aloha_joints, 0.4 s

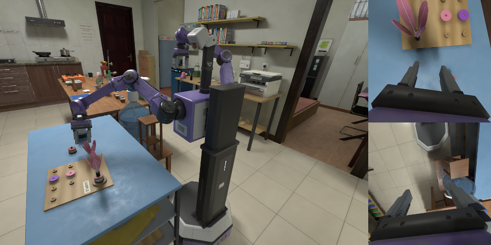R joints 154 19 66 73 21 -141 105, 414 -92 457, 0 0 -100, 0 100 0, 94. L joints 121 9 -54 81 40 -76 -53, 367 623 80, -41 15 -90, 33 94 1, 53. Torso joints 602. Base. Camera -617 675 604, 71 -56 -42, -61 -79 4
[2.109, 0.163, -0.947, 1.411, 0.706, -1.333, -0.930, 0.56, 2.689, 0.340, 1.143, 1.275, 0.371, -2.467, 1.834, 1.00, 0.602, 0.000, 0.000, 0.000]

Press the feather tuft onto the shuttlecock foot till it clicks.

[1.978, -0.098, -0.964, 1.612, 0.579, -1.291, -0.909, 0.56, 2.689, 0.340, 1.143, 1.273, 0.373, -2.468, 1.835, 1.00, 0.601, 0.000, 0.000, 0.000]
